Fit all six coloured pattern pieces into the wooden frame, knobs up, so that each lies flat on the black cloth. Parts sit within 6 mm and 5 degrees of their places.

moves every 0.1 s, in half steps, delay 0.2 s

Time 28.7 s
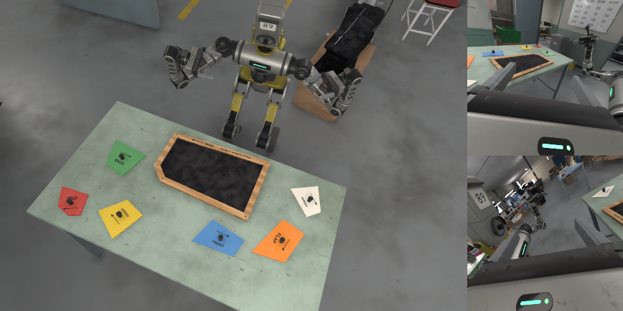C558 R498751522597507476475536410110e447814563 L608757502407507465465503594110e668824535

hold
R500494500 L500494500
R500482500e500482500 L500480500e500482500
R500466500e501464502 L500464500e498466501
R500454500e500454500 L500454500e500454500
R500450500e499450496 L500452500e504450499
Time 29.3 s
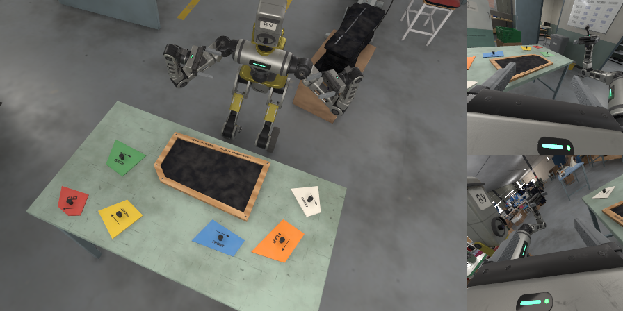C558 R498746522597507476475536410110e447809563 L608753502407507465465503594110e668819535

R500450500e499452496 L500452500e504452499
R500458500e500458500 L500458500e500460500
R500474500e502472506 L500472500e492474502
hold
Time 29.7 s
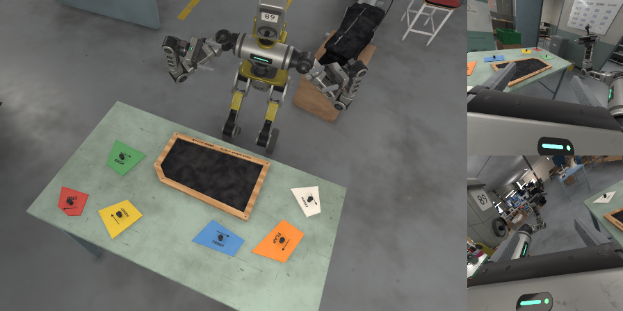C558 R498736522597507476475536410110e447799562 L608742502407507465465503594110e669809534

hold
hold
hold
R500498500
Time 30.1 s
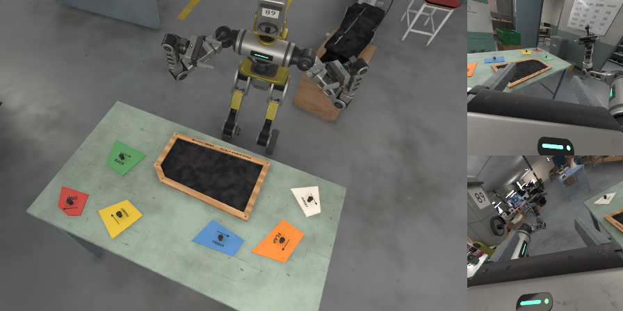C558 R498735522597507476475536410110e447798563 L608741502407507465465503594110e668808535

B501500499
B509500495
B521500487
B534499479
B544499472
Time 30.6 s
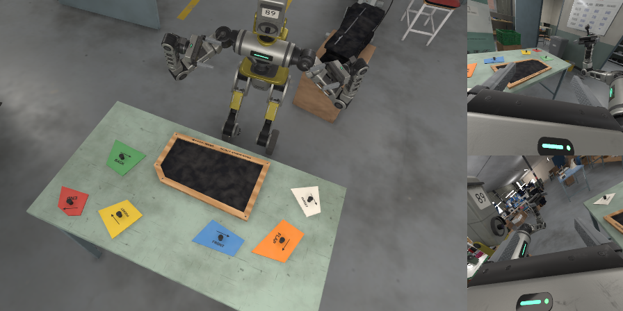C558 R497734521597507475474536410110e445798561 L606741500406507466466503594110e666808529

B553498466
B559498463
B562498461
R498500501 B562498461
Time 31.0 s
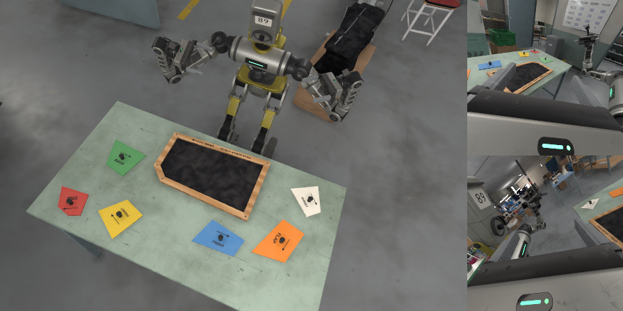C558 R483735508594507466466536413110e435798552 L590741476404507475475503597110e651808498

L498500501 B559498462
L498500501 B553498466
B544499471
B534499478
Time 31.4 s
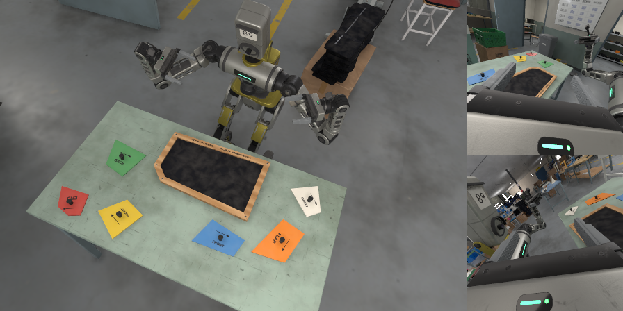C558 R464735493589507455456536418110e421798542 L566741449401507486487503599110e630808464

B523499485
R502500501 L503498503 B511500494
B508500504
R504498501 B518500517
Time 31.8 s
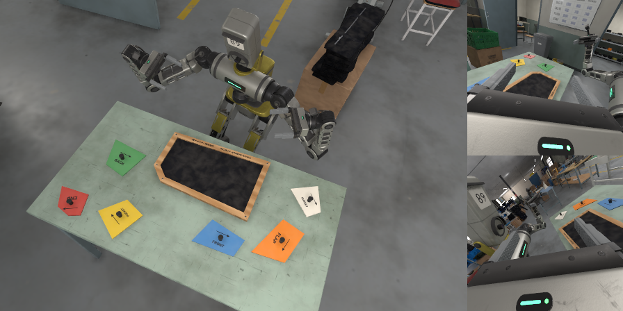C558 R453735486586507450451536421110e415798539 L552741436401507492493503600110e620808451

L499502496 B534501529
B547502538
B554502543
L500500500 B554502543
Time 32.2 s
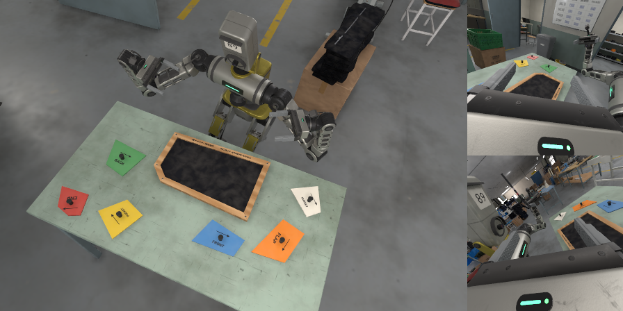C558 R451735473589507455456536418110e408798519 L554741429401507486486503599110e619808447

B548502539
B538501531
B523500519
hold
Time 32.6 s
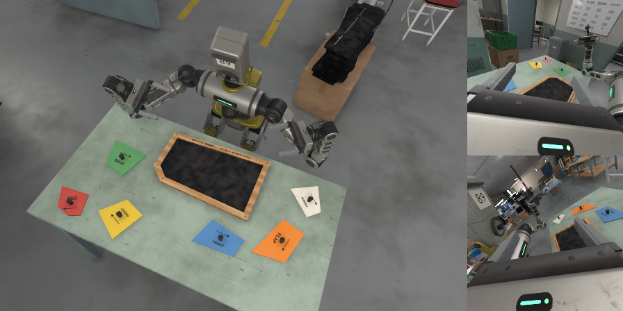C558 R448735443594507467467536413110e400798485 L556741413404507474474503597110e618808439

hold
hold
L499500498
hold
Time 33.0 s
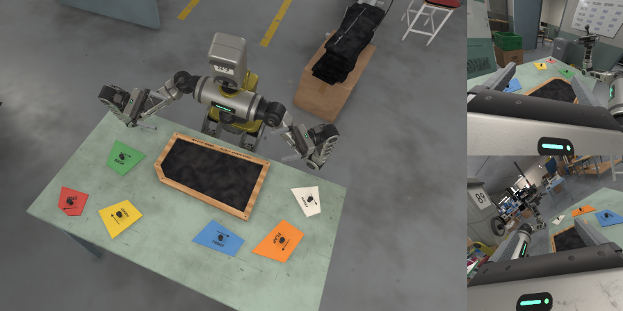C558 R448735439595507469469536412110e400798483 L556741411404507472472503596110e618808439

hold
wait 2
R501500496
R502502485502502501500
R504506470505504503500e496490499
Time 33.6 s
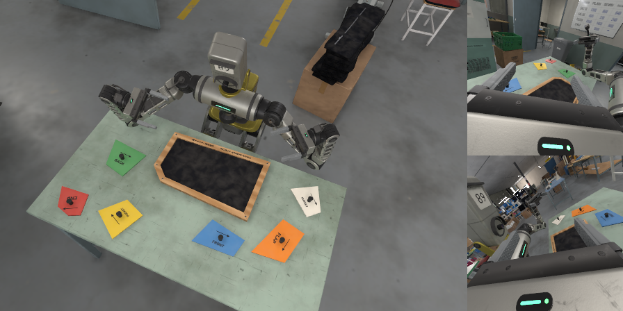C558 R448735438595507469469536412110e400798482 L556741410404507472472503596110e618808439

R504510457505506503500e492486502
R505514444506510505500e490482503
R503522430508514506500e490476501
R500532421509516508500e490476501
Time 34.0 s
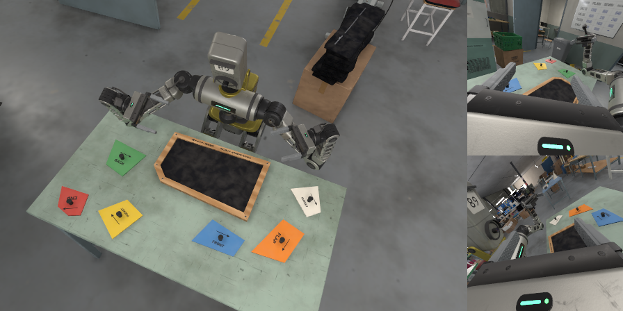C558 R449736431593510466465538415110e399795482 L556741410404507472472503596110e618808439

R494544412510518512500e488474503
R487554406510522514500e488470503
R477566405511526518500e488470508
R465578408510528522500e488470508
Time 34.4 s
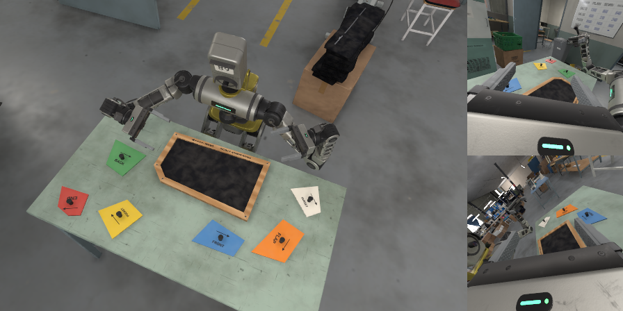C558 R449744413588520456452541422110e396789482 L556741410404507472472503596110e618808439

R450588412509528524500e488470510
R437594418508530527500e487470514
R424598430508530529500e487470514
R413598444507528531500e489474513
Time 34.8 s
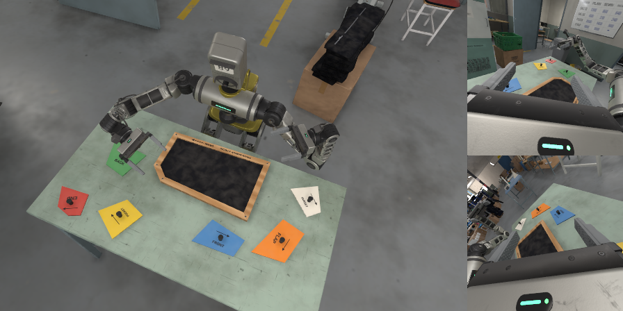C558 R440762393572537442431536437110e394782484 L556741410404507472472503596110e618808439

R406594456507526533500e491476513
R404586469507524531500e491476513
R407576479506522529500e493482512
R412564490506518527500e493480512
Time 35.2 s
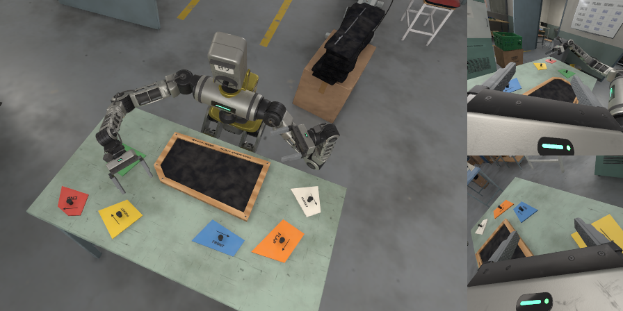C558 R421783381549555432413521455110e392777487 L556741410404507472472503596110e618808439

R424552497505514524500e495484510
R438540501504512520500e496492507
R455530503502508514500e496494509
R471518502502506508500
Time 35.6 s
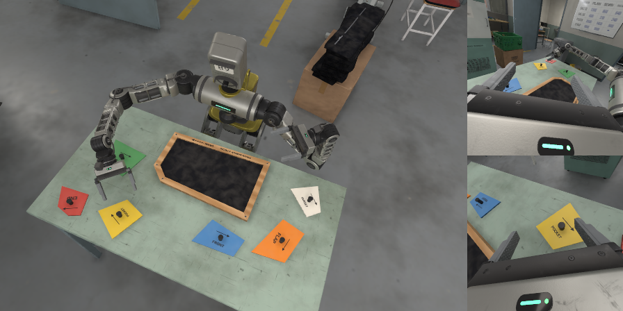C558 R403796379528565429406505467110e391774489 L556741410404507472472503596110e618808439

hold
hold
hold
hold
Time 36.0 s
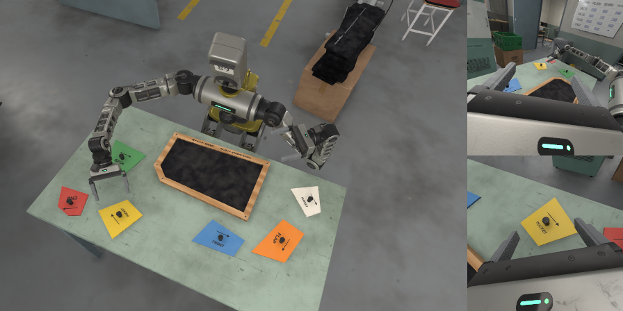C558 R398799380522567429405500470110e390773490 L556741410404507472472503596110e618808439

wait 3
R509530481500500500460
R514558463500500500460
R513558465500500500460
R508538477498500501480
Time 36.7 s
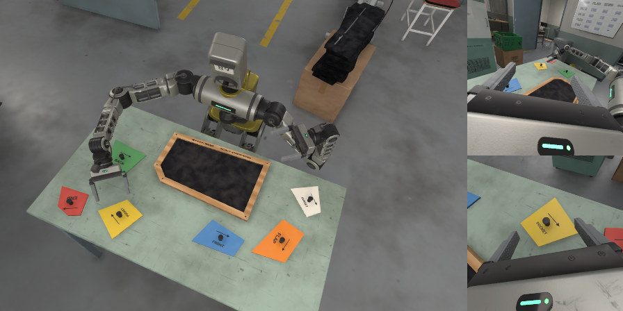C558 R399804377523567429405500470084e392776486 L556741411404507472472503596110e618808439

R503518489
hold
hold
hold
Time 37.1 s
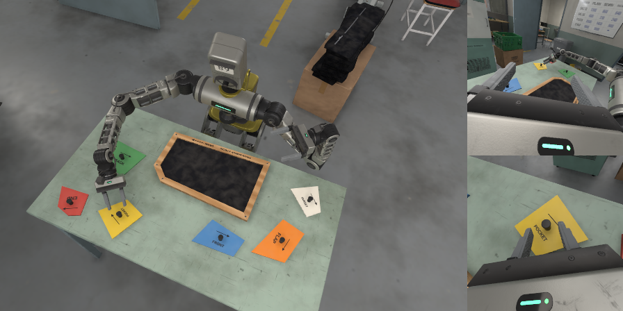C558 R400811372523567429405500470050e393778483 L556741410404507472472503596110e618808439

hold
hold
R500498500
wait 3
R507528475
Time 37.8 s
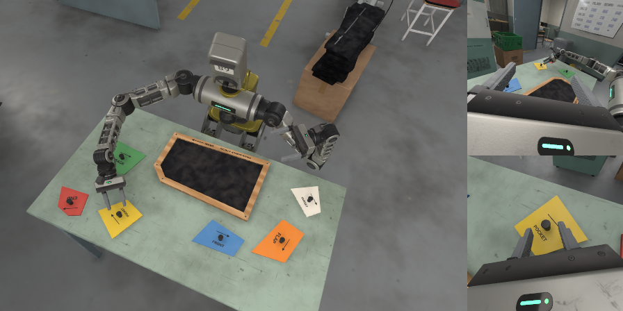C558 R400811372523567429405500470050e393778483 L556741410404507472472503596110e618808439

R514550454501500502460
R511540466502500501460
R503512489500500500467
hold
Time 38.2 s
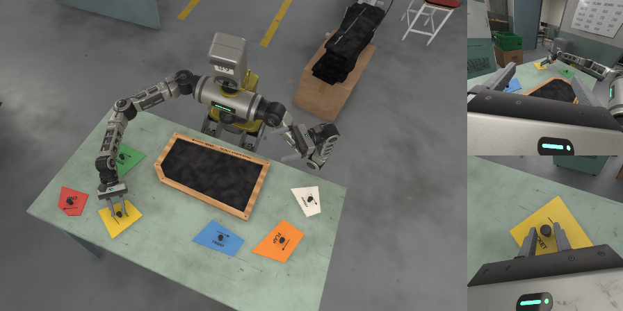C558 R402817366522567429405500470021e397781477 L556741410404507472472503596110e618808439

hold
hold
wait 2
R502482501
R509458504
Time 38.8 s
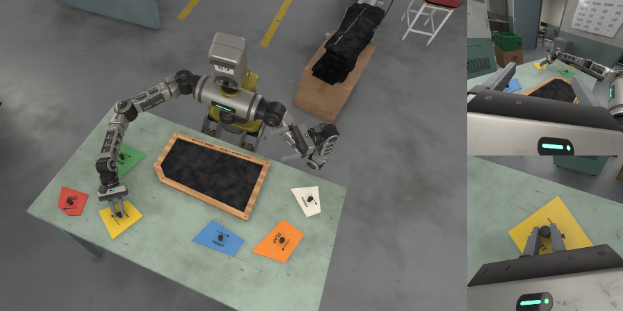C558 R403817366522567429405500470021e397781477 L556741410404507472472503596110e618808439

R531430512500498500500
R552422522500494500500
R574444533500492500500
R590472539500492500500
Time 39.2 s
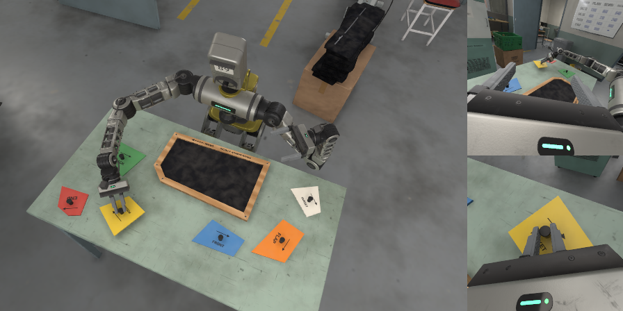C558 R409805369524567430405500468021e395775479 L556741410404507472472503596110e618808439

R599490540500492500500
R601496542499490498500
R602500543499490498500e495494512
R600502544500490500500e499492502
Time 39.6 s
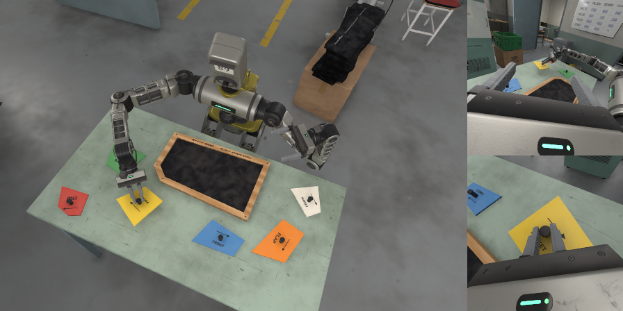C558 R430801377528567431408500462021e393773483 L556741410404507472472503596110e618808439

R600500542500490500500e502492493
R601500542500490500500
R601498542500490500500
R600498542500492500500
